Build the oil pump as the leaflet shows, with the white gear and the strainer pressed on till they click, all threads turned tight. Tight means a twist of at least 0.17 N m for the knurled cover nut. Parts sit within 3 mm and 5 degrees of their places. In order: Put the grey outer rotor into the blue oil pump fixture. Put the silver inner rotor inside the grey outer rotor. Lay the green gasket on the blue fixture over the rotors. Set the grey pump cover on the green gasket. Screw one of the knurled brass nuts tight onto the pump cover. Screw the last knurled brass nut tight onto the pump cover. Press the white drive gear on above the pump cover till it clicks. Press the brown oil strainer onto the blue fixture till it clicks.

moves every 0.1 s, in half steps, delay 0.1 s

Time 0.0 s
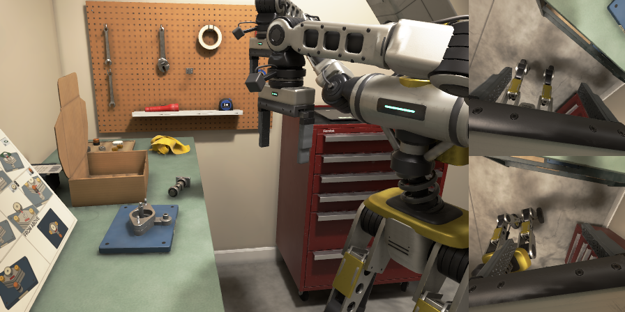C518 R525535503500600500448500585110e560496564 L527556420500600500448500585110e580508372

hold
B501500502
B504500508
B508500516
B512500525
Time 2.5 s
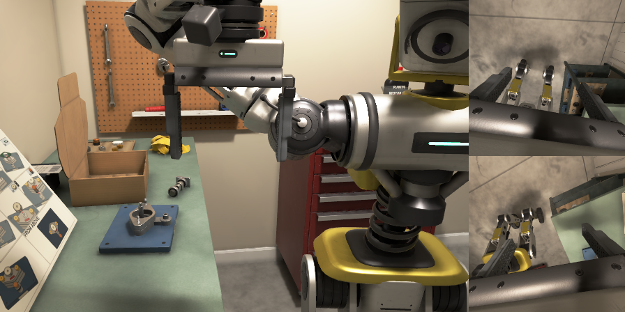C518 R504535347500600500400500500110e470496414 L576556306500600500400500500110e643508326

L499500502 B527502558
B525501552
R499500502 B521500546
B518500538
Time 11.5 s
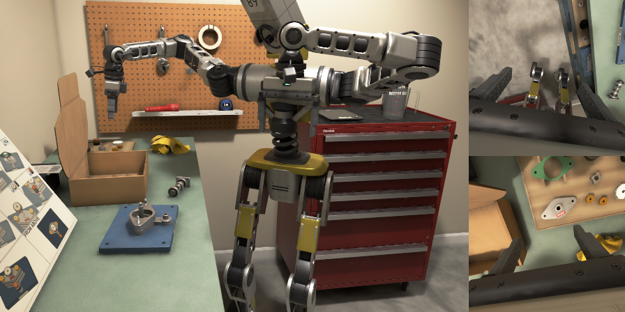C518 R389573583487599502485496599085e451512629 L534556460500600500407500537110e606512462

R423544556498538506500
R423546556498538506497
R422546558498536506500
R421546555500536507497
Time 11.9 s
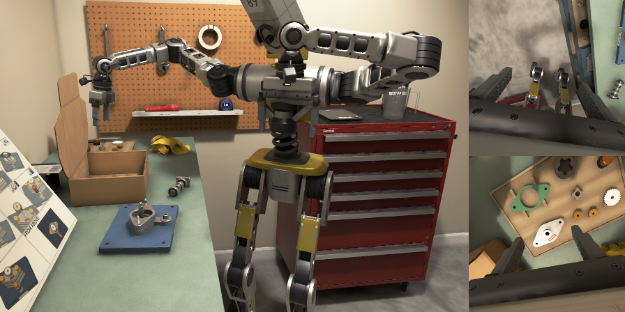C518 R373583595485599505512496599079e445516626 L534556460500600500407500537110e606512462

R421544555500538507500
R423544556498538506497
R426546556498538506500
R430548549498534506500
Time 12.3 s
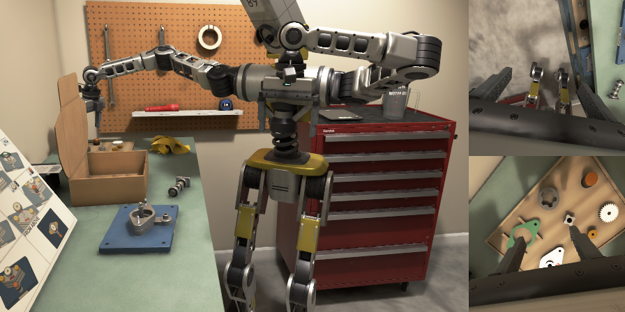C518 R357593608484598509539498592073e436522619 L534556460500600500407500537110e606512462

R449552536499524504500
R468554522499514504500
R483550510
R493540503501502503500
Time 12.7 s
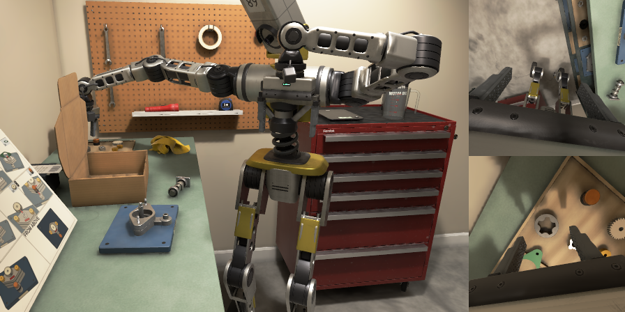C518 R347604614483598511552500585073e427532610 L534556460500600500407500537110e606512462

R498524499
R500508500
hold
hold
hold
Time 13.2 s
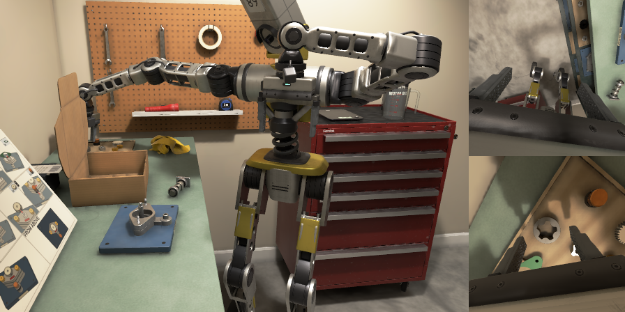C518 R347609615482598511553500585073e426534608 L534556460500600500407500537110e606512462

R496514502500502500490
R493528503500504500500
R494530501500504500500
R497522501
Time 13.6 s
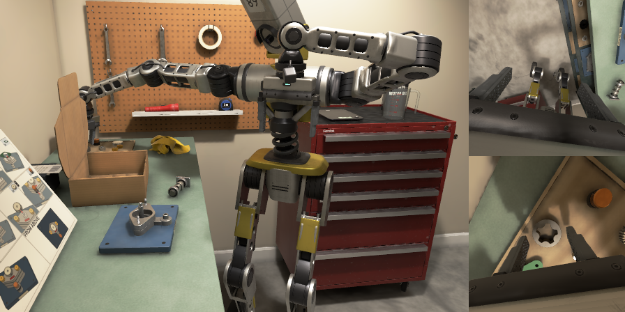C518 R346612615482598511554500584063e425536605 L534556460500600500407500537110e606512462

R499512502
hold
R500502500
hold
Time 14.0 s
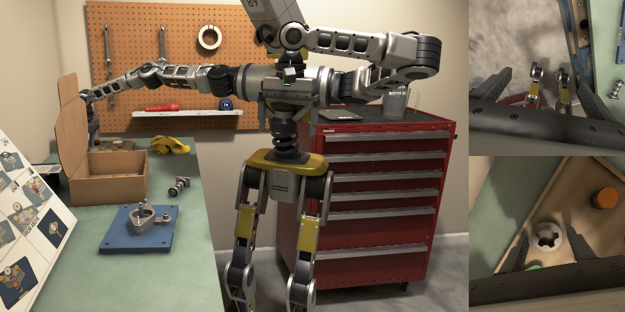C518 R346615615482598511555500584063e424537603 L534556460500600500407500537110e606512462

R500500500500500500483
hold
hold
R500500500500500500494
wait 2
R500474500
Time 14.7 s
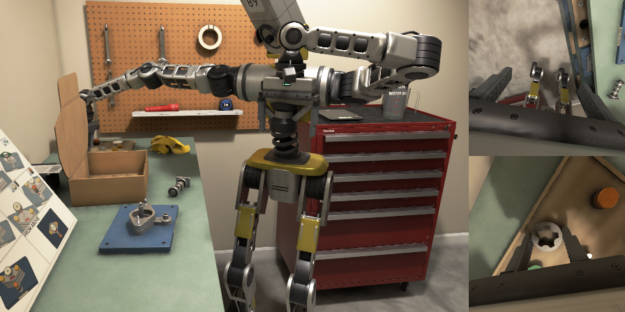C518 R346615615482598511555500584049e424537603 L534556460500600500407500537110e606512462

R504448498
R518424491500498500500e528464551
R533412477500494500500
R549412463500492500500
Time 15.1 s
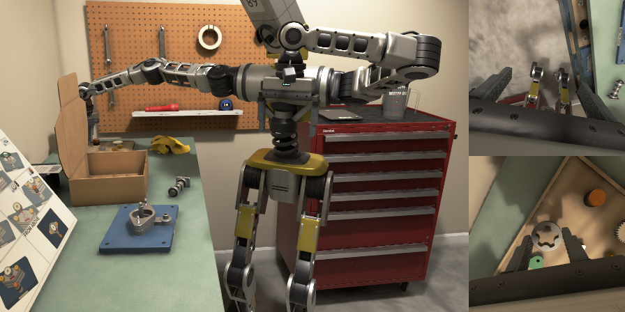C518 R347606614482598511554500584049e427533609 L534556460500600500407500537110e606512462

R564422452500490500500
R574436444498488499500
R581446442499486497500
R586462438499484497500e545466533
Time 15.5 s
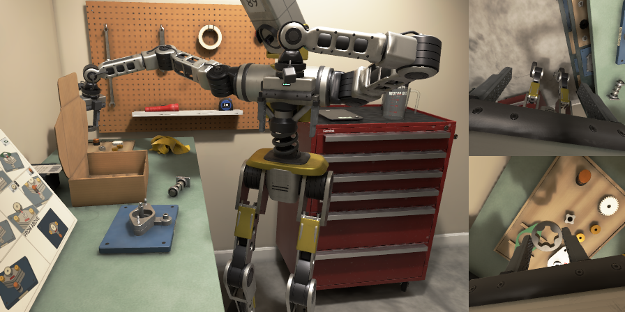C518 R360589605481598510548500588049e438521621 L534556460500600500407500537110e605512462

R589476433498484499500e543474529
R591490431498484499500e536478522
R592498432499484497500e528484516
R593502431499484497500
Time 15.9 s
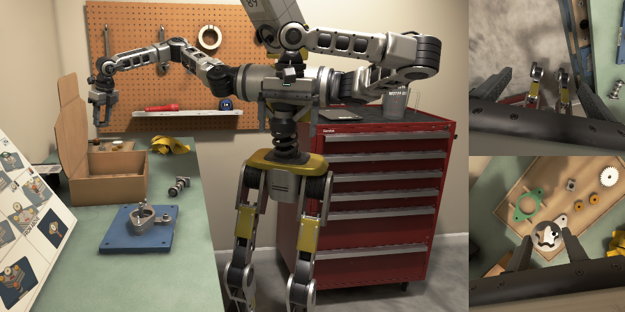C518 R378582591479598508537500593049e447514627 L534556460500600500407500537110e605512462

R593504431498484499500
R592504429499484497500
R590504426499484497500
R587504422499484497500
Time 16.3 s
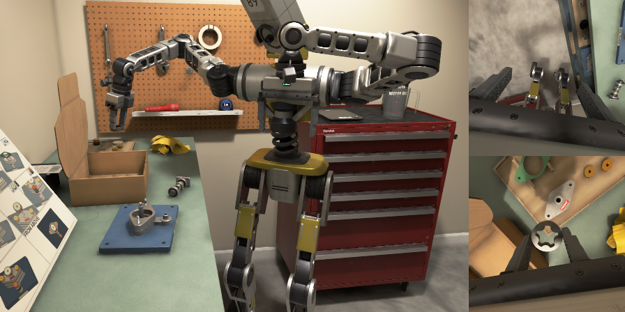C518 R397582576479597506526500597049e451511629 L534556460500600500407500537110e606512462

R582504418499484497500e469510481
R576504414498484499500e454520471
R569504409498484499500e440528457
R564504406499484497500e426542442
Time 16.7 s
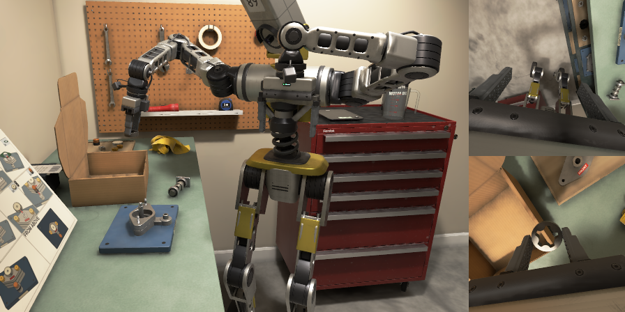C518 R414583559478598503515500599049e445512624 L534556460500600500407500537110e606512462

R558506401499482497500
R550506398498482499500
R545506395500484500500
R539506393500484500500
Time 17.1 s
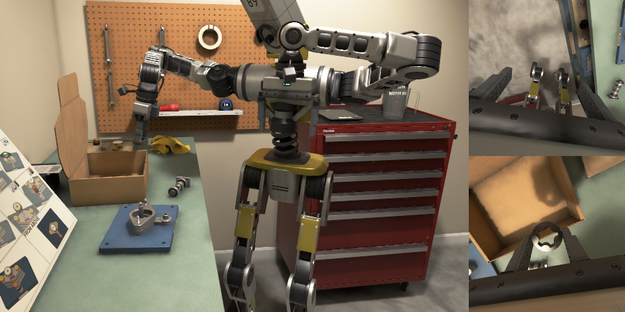C518 R427584538479598501502500600049e428524609 L534556460500600500407500537110e606512462

R534508390500484500500
R530508389498484499500e482600364
R528508388498484499500e498558368
R528506388499484502500e504522381
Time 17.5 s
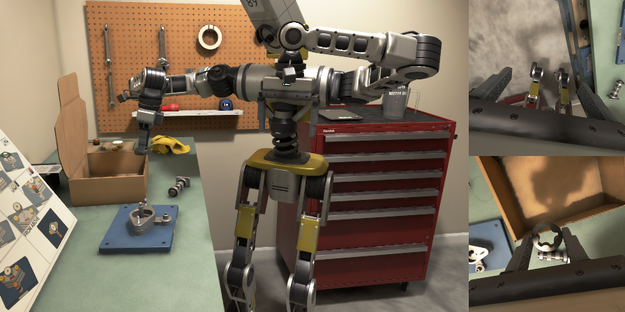C518 R434585515480598498491500600049e418549580 L534556460500600500407500537110e606512462

R528506388499484502500e508500392
R526506387500482500500e514482398
R525508389498482499500e519472404
R525508389498484499500e526476409
